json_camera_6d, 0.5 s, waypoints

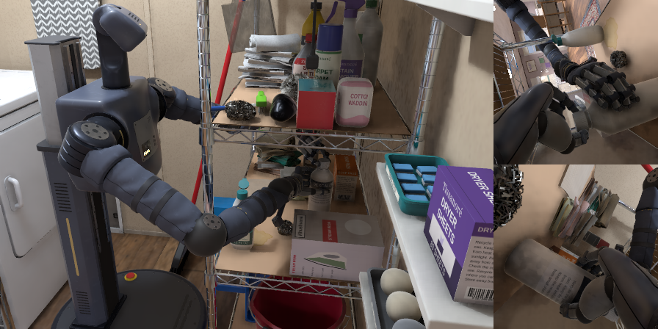R 229 70 1318, 91 9 41, -36 -33 87, 63, tips 15 10 125, 21 89 126, 4 88 125, -13 87 122, -27 85 110. L 234 -11 1290, 51 76 -39, 79 -24 56, 18, tips 16 -24 124, 16 -68 125, 6 -45 63, -10 -43 56, -22 -42 51. Camera 1347, 1 -91 -41
{"right": {"position": [0.229, 0.070, 1.318], "rotation": [-0.208, 0.941, 0.265, -0.360, -0.326, 0.874], "gripper": 0.063, "thumb": [0.015, 0.010, 0.125], "index": [0.021, 0.089, 0.126], "middle": [0.004, 0.088, 0.125], "ring": [-0.013, 0.087, 0.122], "little": [-0.027, 0.085, 0.110]}, "left": {"position": [0.234, -0.011, 1.290], "rotation": [-0.336, 0.600, 0.726, 0.789, -0.242, 0.565], "gripper": 0.018, "thumb": [0.016, -0.024, 0.124], "index": [0.016, -0.068, 0.125], "middle": [0.006, -0.045, 0.063], "ring": [-0.010, -0.043, 0.056], "little": [-0.022, -0.042, 0.051]}}

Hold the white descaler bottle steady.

{"right": {"position": [0.229, 0.070, 1.318], "rotation": [-0.210, 0.941, 0.266, -0.361, -0.327, 0.873], "gripper": 0.049, "thumb": [0.017, 0.050, 0.115], "index": [0.020, 0.067, 0.124], "middle": [0.004, 0.074, 0.123], "ring": [-0.012, 0.082, 0.122], "little": [-0.028, 0.086, 0.110]}, "left": {"position": [0.235, -0.008, 1.291], "rotation": [-0.358, 0.608, 0.708, 0.753, -0.260, 0.605], "gripper": 0.024, "thumb": [0.017, -0.019, 0.124], "index": [0.016, -0.073, 0.125], "middle": [0.006, -0.045, 0.063], "ring": [-0.011, -0.042, 0.056], "little": [-0.021, -0.041, 0.052]}}
